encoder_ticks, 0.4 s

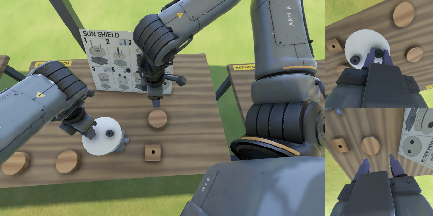R joints 124 52 -120 133 -75 13 129, 363 -244 182, 0 0 -100, 62 -78 0, 60. L joints 121 -7 -127 84 -69 36 -88, 482 20 179, -4 24 -97, 99 15 0, 26. Torso joints 373. Camera 193 -47 682, 22 -32 -92, -82 -58 0
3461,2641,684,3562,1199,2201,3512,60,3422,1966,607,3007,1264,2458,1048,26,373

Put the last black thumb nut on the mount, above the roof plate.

3461,2641,684,3562,1199,2201,3513,60,3436,1970,599,3047,1299,2424,963,1,373
